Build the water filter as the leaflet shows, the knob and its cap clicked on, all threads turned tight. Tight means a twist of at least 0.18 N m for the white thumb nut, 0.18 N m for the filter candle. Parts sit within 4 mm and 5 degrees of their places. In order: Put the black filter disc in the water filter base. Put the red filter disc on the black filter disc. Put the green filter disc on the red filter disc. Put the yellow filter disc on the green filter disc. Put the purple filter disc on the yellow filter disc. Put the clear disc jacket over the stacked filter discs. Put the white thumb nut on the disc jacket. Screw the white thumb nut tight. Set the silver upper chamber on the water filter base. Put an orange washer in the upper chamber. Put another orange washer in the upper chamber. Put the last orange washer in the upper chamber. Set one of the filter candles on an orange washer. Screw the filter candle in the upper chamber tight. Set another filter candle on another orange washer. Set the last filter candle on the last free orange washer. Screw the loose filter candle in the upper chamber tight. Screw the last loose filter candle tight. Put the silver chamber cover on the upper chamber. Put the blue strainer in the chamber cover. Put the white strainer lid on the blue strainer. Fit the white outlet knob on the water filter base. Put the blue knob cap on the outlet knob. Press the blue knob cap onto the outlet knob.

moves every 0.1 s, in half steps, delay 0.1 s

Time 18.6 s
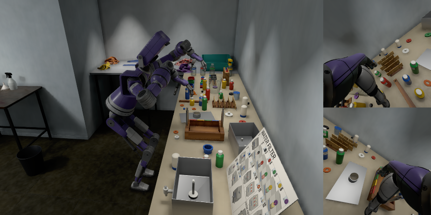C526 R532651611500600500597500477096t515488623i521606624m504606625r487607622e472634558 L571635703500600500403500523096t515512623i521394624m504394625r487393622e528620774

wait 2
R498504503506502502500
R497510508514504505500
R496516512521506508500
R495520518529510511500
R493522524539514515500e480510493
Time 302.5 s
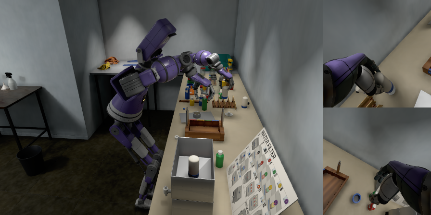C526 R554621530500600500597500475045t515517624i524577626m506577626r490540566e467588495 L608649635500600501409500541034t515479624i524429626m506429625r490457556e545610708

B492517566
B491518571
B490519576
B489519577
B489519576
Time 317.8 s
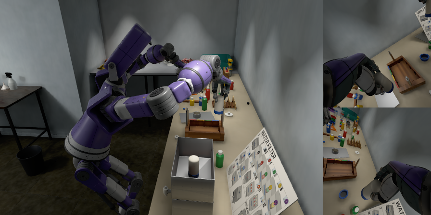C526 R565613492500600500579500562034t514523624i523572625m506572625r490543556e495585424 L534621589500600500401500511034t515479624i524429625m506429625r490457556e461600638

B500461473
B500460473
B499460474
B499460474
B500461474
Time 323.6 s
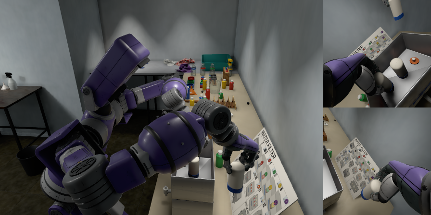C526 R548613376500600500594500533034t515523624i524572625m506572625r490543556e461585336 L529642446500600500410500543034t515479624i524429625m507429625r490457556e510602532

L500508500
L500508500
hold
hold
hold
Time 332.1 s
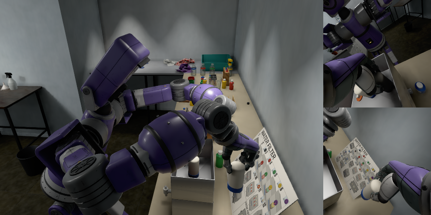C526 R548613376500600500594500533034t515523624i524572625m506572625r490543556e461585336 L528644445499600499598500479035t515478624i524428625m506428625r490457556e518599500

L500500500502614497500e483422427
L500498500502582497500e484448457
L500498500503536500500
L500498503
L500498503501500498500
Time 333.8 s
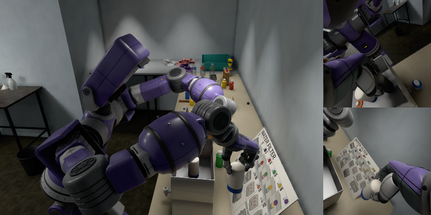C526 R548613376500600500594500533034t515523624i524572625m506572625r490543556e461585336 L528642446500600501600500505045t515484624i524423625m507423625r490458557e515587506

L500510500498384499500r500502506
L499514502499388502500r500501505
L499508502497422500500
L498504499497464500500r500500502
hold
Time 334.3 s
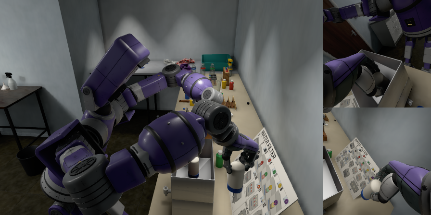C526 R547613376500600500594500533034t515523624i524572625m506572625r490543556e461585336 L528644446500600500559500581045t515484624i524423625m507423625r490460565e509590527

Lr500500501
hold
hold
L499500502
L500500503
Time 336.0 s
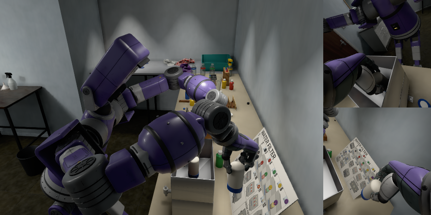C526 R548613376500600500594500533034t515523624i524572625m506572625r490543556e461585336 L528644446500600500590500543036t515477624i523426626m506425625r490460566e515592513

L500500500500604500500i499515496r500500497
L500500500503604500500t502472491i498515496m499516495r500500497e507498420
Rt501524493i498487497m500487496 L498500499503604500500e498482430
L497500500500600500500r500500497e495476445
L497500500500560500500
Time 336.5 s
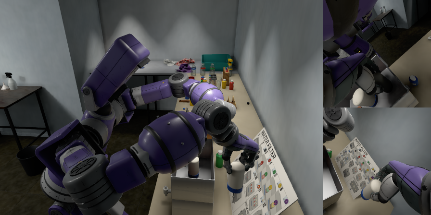C526 R548613376500600500594500533034t514523624i524572625m507572625r490543556e461585336 L528644446500600500586500449034t516478624i524429625m505428625r490460561e517591493

Lt501472491i499514497m500513496r500499497
L499500502t500473492i499513497r500499497
Lt500474492i499512497m501512496
Lt500481495i499509498m501509497
Lt500493499i499503499m500503499r500500501
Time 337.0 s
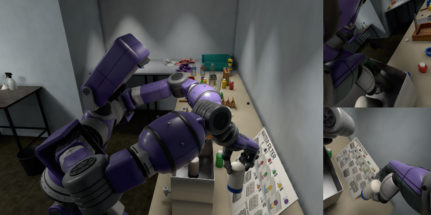C526 R548613376500600500594500533034t514523624i524572625m507573625r490543556e461585336 L528644446500600500576500435034t515478624i524429625m506428625r490459557e517590492

L499500502500498500500t501500500i500499500m499500500
L499500502500494500500t501501500i500498500m499499500
L500498500500482500500t501501500i500498500m499498500
Re500500500 L500494500500446500500t501501500i500497500m500497500e500496522
L500490503500408500500t500504500i500496500m500496500r500501502
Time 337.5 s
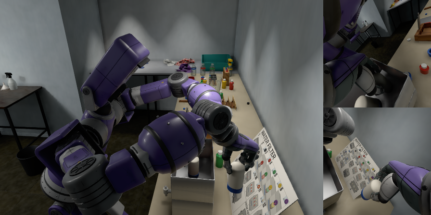C526 R547613376500600500594500533034t514523624i524572625m507573625r490543556e461585336 L528644445500600500583500444039t516481625i524427625m505426625r490459558e517590494

L500488503500390500500m501497500r500501505e495492567
Rt503524493 L499490502500384500500t499502500r500501506e489488582
L500496500500386500500r500500505e484500596
L500504500498386499500r500500503
L499512502497386500500t500499500r500500502
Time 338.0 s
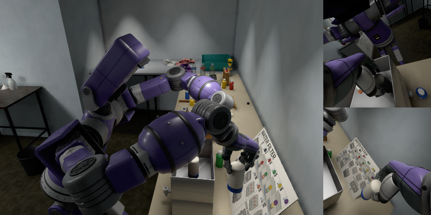C526 R547613376500600500594500533034t514523624i524572625m507573625r490543556e461585336 L528642446501600501591499541046t515484625i524424625m506423625r490460564e513589516

L499510502497394500500e463492591
L499506502497432500500r500500501e472486554
hold
L501502498
hold
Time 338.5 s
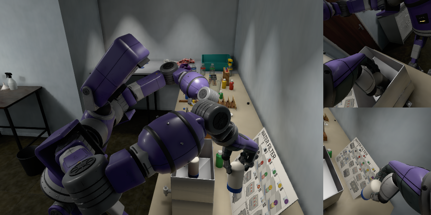C526 R547613376500600500594500533034t514523624i524572625m507573625r490543556e461585336 L528644446500600500551500586044t515483625i524424625m506423625r490460566e508588528

hold
L499500502500500500500
Lt500495500i500505500m500505500
L500500500500502500500
L500500500500508500500t500495500i500505500m500505500
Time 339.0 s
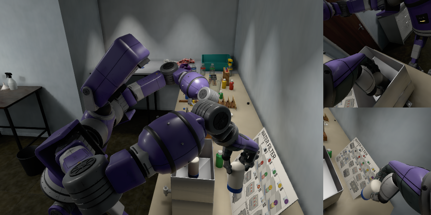C526 R548613376500600500594500533034t514523624i524572625m507573625r490543556e461585336 L528644446500600500551500586039t515480625i524426626m506425626r490460566e508588528

L500500500500516500500t500499500i499501500m500501500
L502500501500540500500t501490498i499505499m500505498r500500499
L502502501500578500500t501479495i499511498m500510497r500500497e530518440
L500502500500602500500t502472491i499515496m500515495
L500500500500610500500r500500497e529512406
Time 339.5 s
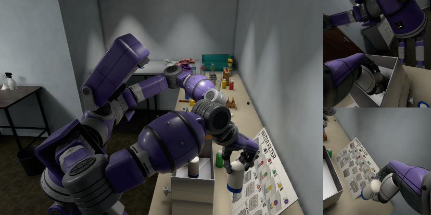C526 R548612376500600500594500533034t514523624i524572625m507573625r490543556e460585336 L528644446500600500588500548035t515477624i524428625m506426625r490460564e514592516

L500500500500610500500t502472491i498515496m500515495r500500497
L498500499503608500500e513502412
L498500499501612498500r500500497e506494419
Rt504525493 L497500500501610498500i498514497r500500497e496474429
L497500500502584501500
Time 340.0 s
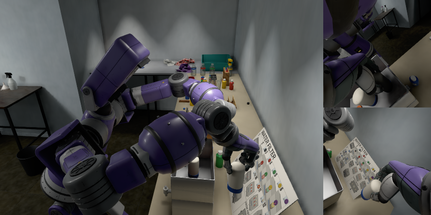C526 R548613376500600500594500533034t514523624i524572625m507572625r490543556e461585336 L528644446500600499587500451034t515477624i524429625m506427625r490460559e517591495

L497500500502544501500t502473492i498513497r500499498
Lt502473492i498512497m499512496r500499498
Lt501475492
Lt501475493i499511498m500511497r500499499
L500500500500500500500t501476493
Lr500498499
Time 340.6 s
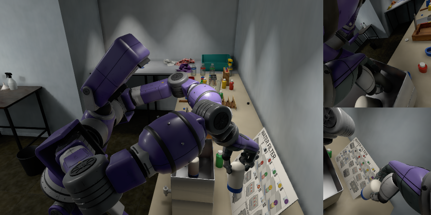C526 R548613376500600500594500533034t515523624i524572625m507572625r490543556e461585336 L528644445499600500576500434034t516478624i524429625m506427625r490458556e517590492

L499500502
hold
Lt500485497i499507499m500507498
L499500502501498498500t500497500i500501500m500501500r500501500
L498500503501494498500t500501500i500499500m500499500e495486504
Rt501525493 L498500503500492500500t500501500i500498500m500498500e496482499
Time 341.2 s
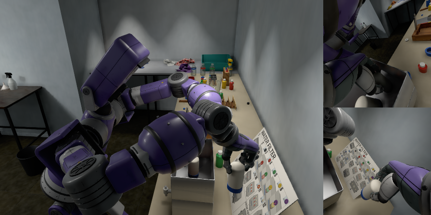C526 R548613376500600500594500533034t515523624i524572625m507572625r490543556e461585336 L528644446500600500576500435036t515479625i525429626m506427626r490457556e516589492

L499498502500474500500t501501500i500497500m500497500e498490506
L500492500500434500500t501501500i500497500m500497500e498492528
L500490503500400500500t501503500i500495500m500497500r500501503e501502554
L500486503498388499500i499497500m500499500r500501505e499502575
L499492502500386500500t500502500r500501505
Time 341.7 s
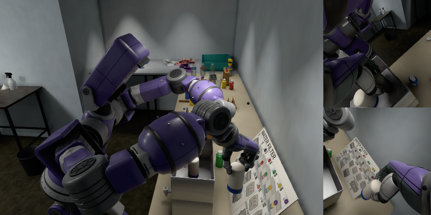C526 R548613376500600500594500533034t514523624i524572625m507572625r490543556e460585336 L528643446500600500599500486044t516483625i524424626m506423626r490458557e515588502

L499500502500388500500r500501506e488520601
L500508500498386499500t499500500r500501505
L500512500497384500500r500501504e466500605
L499508502497404500500e463484581
L497504500497448500500r500500501
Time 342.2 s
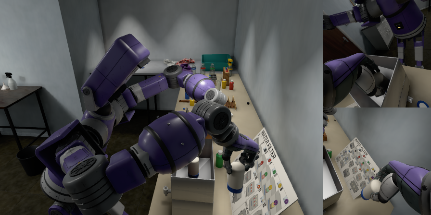C526 R548612376500600500594500533034t514523624i524572625m507572625r490543556e460585336 L528644446500600501563499578046t515484625i524423626m506423626r490460565e509588527

Lr500500501
hold
Lt501500500
Lt501495500i500506500m500505500
L500500500500502500500t501494500m500506500
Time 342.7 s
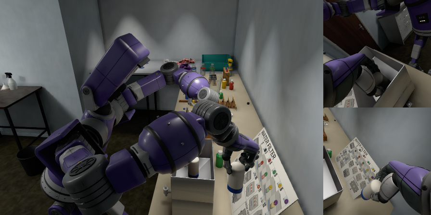C526 R548613376500600500594500533034t514523624i524572625m507572625r490543556e461585336 L528644446500600500551500586045t515483625i524423626m506423626r490460566e508588529

L502500501500506500500i500506500
L502500501500514500500t500499499i500502499m500502499
L502502501500534500500t500490498i499507499m500506498r500500499
L502502501501570498500t501479494i499512497m500511496r500500497e528514442
L502500501500598500500t502472492i498516496m499515495
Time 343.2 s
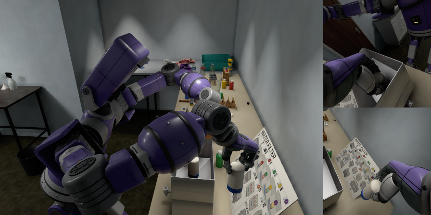C526 R547613376500600500594500533034t514523624i524572625m507572625r490543556e461585336 L528644446500600500567500574036t515478624i524427626m506426626r490460566e512590522

L500500500500608500500r500500497e533514404
L500500500500612500500t502473492i498516496m500515495r500500497
L498500499500610500500e515502408
L498500499501610498500r500500497
L498500499501612498500e497480427
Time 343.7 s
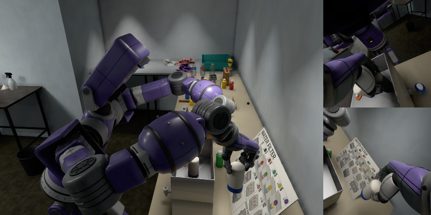C526 R548613376500600500594500533034t514523624i524572625m507572625r490543556e461585336 L528645446500600499598500483034t515478624i524429625m506428625r490460561e517593499

L498500499503592500500t502473492i499513497m499513496r500499497e492472445
L497500500503554500500
Lt501475492m500511496r500499498
Rt503525493 Lt500476493i498512497m500510497r500499498
Li498511497
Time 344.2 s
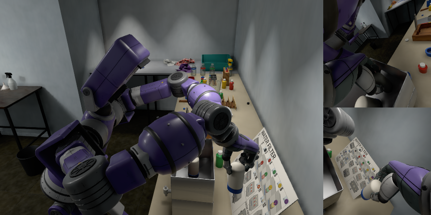C526 R548613376500600500594500533034t514523624i524572625m507572625r490543556e461586336 L528645446500600500576500435034t516478624i524429625m506428625r490459557e516590492

Lt500485497i499507499m500506498
L499500502500498500500t500497500i500501500m500501500r500500501
L499500502500496500500t500501500i500499500m500499500r500501501
L499500502500492500500i500498500m500498500
L500498500500474500500t501501500i500498500m500498500
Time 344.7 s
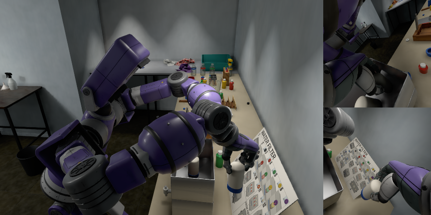C526 R547613376500600500594500533034t515523624i524572625m507572625r490543556e461586336 L528645446500600500578500437038t515481625i524428626m506427625r490459557e516590492

L500494500500438500500t501501500i500497500m500497500e498494528
L499490502500406500500t501504500i500496500m500497500r500500503
L500486503500394500500t500503500r500501505e493490569
L500488503500392500500t499502500r500501506e490492581
L500492500500394500500t499500500r500500505e485500592
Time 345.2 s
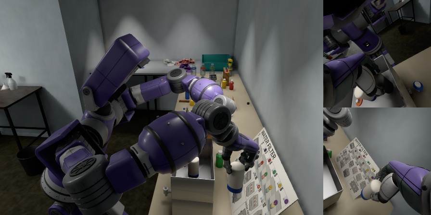C526 R548612376500600500594500533034t515523624i524572625m507572625r490543556e460585336 L528642446500600500599500511046t516484625i524423626m506423625r490460562e515588506

L500500500500392500500r500500504e480508598
L500498500498392499500
L499498502498394499500e460484592
L499498502498394499500
L499500502498392499500
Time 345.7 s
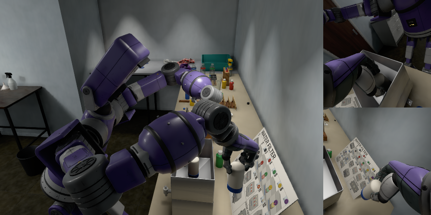C526 R548613376500600500594500533034t515523624i524572625m507572625r490543556e461585336 L528642446500600501545499589045t515484625i524423626m506423625r490460566e507586529

L500500500498394499500
L498498499498402499500
L498498499498416499500
L497498500498430499500
L499500502500436500500e461422468
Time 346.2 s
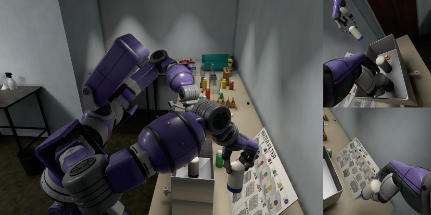C526 R547613376500600500594500533034t515523624i524572625m507572625r490543556e461585336 L528642446500600501464500593045t515484625i524423626m506423625r490460566e494570534

L500500500500436500500e472442466
L498500499500434500500e489468473
L501500498500434500500e507492480
L503502500500424500500e528514478
L501508498500406500500e548530463
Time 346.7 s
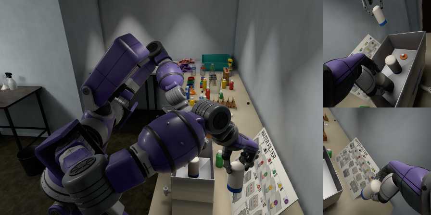C526 R547613376500600500594500533034t515523624i524572625m507572625r490543556e461585336 L527642446499600501416499555045t515484625i524423626m506423625r490460566e494563527

L501510498498396499500e561540440
L501512498500394497500e569550426
L498510499501420498500e552544439
L498506499500464500500e523524470
hold
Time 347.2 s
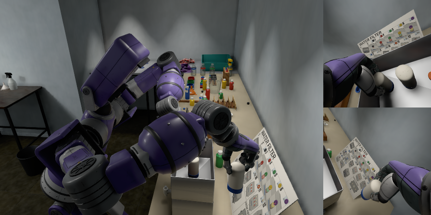C526 R548613375500600500594500533034t515523624i524572625m507572625r490543556e461586336 L528645446500600500401500484045t515484625i524423626m506423625r490460566e507573514

hold
L497502500502500501500
hold
Lt500496500i500504500m500504500
L500500500500502500500t500495500i500506500m500505500
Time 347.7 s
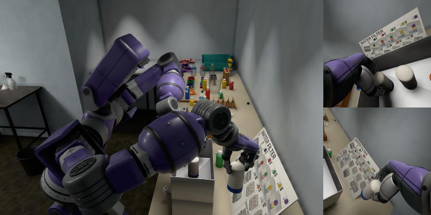C526 R548613376500600500594500533034t515523624i524572625m507572625r490543556e461585336 L527644446500600501401500483044t515483625i524424626m506424625r490460566e507573513

L500500500500506500500t500495500m500505500
L500500500499514502500t500495500i500501500m500505500
L500500500499528502500t500494499i499504499m500503499
L499502502500560500500t501483496i499509498m500507497r500499498
L499502502500590500500t501480495i499512498m500509497r500500497e480532591
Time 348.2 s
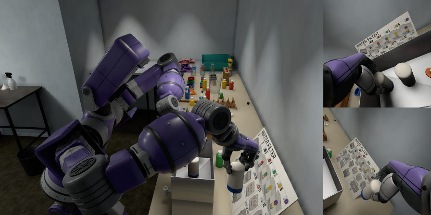C526 R548613376500600500594500533034t515523624i524572625m507572625r490543556e461585336 L528645446500600501400500509036t515479625i524427625m506428625r490460565e506576521

L499500502499602502500i499511498
L499500502499604502500t501478494i498514497m500511497r500500497
L499500502500596500500t502476493i498516496m500512496r500500497e479538561
L499500502498586499500t502475492m500513495
L497500500499584502500r500500497
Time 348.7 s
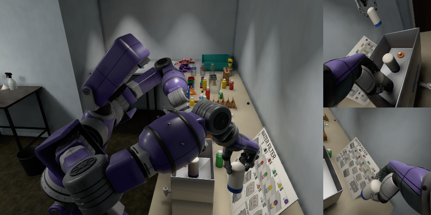C526 R548613376500600500594500533034t515523624i524572625m507572625r490543556e461585336 L528645446501600501444500583034t515477624i524427626m506428625r490460561e500586539

L497500500499584502500e514560512
L497500500499584502500e529578496
L498500503500592503500r500499498e535580478
L496500502502600501500
L497500500502606501500
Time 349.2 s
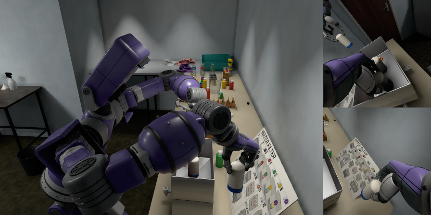C526 R548613376500600500594500533034t515523624i524572625m507572625r490543556e461585336 L528645446501600500524500597034t514477624i524427625m506428625r490459557e507603536

L497500500502608501500t503476493m500513496r500499499e543518421
L496500502500610503500
L496500502502610501500e535498405
L496498502500608500500t505476493r499499499e526488406
L496498502501610498500
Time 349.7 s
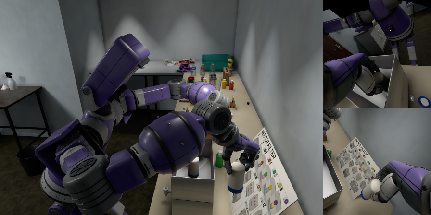C526 R548613376500600500594500533034t515523624i524572625m507572625r490543556e461585336 L528645446500600499594500533034t513478624i524428625m506429625r490458556e517605513

L499500502503610500500e511468408
L499500502503608500500i498513497m500511496e498436418
L498498503501608498500t504477494i498512497m500509497e490420427
L500498503501606498500e482424439
L500498503503572500500i499513497
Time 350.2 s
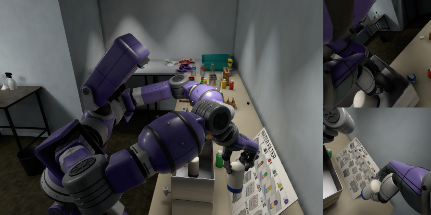C526 R548613376500600500594500533034t515523624i524572625m507572625r490543556e461585336 L528645445499600499579500439034t515478624i523428625m506429625r489457556e517591493

L500498503503530500500t503476494m500510497e492480487
Lt503476493
hold
L500500500500500500500
hold
hold
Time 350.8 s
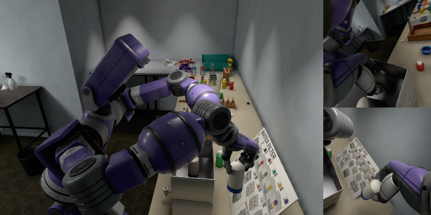C526 R548613376500600500594500533034t515523624i524572625m507572625r490543556e461585336 L527645445499600500570501428034t515478624i524428625m506430625r489457556e516588491

hold
L500500500
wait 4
L500500503t501487497i499507498m500505498
L502498504500496500500t500499500i500501500m500501500
L502498504500492500500t500501500i500499500m500499500
L500498503501482498500t501501500i500498500m500498500
L500494503501446498500t501501500i500498500m500498500e498496523
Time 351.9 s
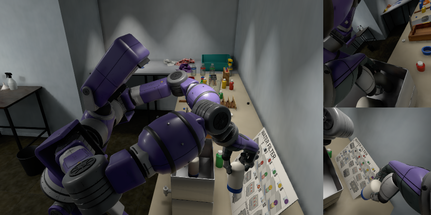C526 R547613376500600500594500533034t515523624i524572625m507572625r490543556e461585336 L528645446499600500573500431038t514481624i524427625m506428625r489457556e516589491

L500490503500408500500t501501500i500497500m500497500
L500486503500390500500t501503500i500497500m500497500e497496564
L500488503500386500500e492492578
L500498500498388499500m500498500r500500501e489504592
L498508499497386500500r500501505e488526604
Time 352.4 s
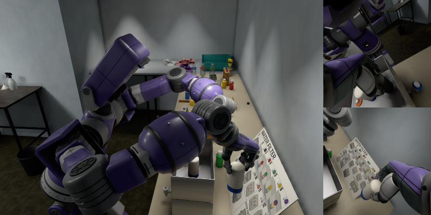C526 R548613376500600500594500533034t515523624i524572625m507572625r490543556e461585336 L528642446501600501599499512045t515484624i524423625m506424625r489457556e515588509

L499512502499386502500t499500500
L499510502499394502500m501499500r500501505
L498506499497434500500r501501505
L498502499498476499500t500499500r501501505
Li499500500r501501504
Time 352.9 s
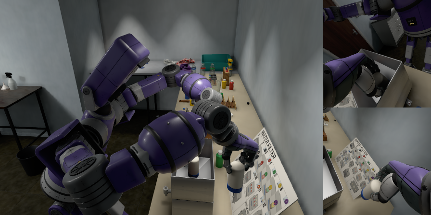C526 R547613376500600500594500533034t515523624i524572625m507572625r490543556e461585336 L527645446500600500559500581046t515484624i524423625m506423625r490459563e509590527

Lr500501502
Lt500497500i500503500m500503500
Lt500495500i500505500m500505500
L500500500500504500500
L500500500500512500500t500496500i500505500m500502500
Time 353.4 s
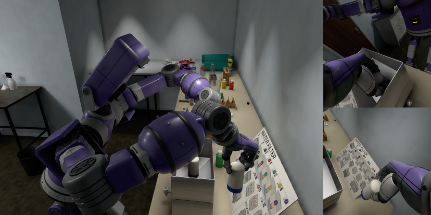C526 R547613376500600500594500533034t515523624i524572625m507572625r490543556e461585336 L528645446500600500559500581039t515480624i524426625m507426625r490460566e510590527

L500500500500526500500t500501500i500501500m500501500e509502480
L502500501500556500500t501490498i499505499m500505498r500500499
L500500500500586500500t501480495i499510498m499511497r500500497e530512426
L501502498500598500500t502472492i498514496m499515495
L501500498500602500500r500500497e523506411
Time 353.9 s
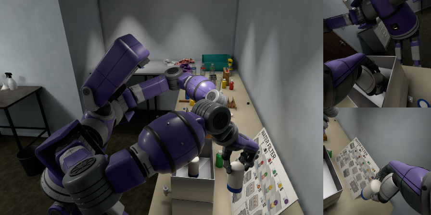C526 R548613376500600500594500533034t515523624i524572625m507572625r490543556e461585336 L528645446500600500590500543035t515478624i524428625m506427625r490460564e515593513

L498500499500604500500t502473492i499515496m500514495r500500497
L498500499500602500500e509500421
L498500499500602500500i499514497m500513496r500500497e502486431
L498500499501594498500t501472492i498513497r500499497e491466443
L498500499503560500500
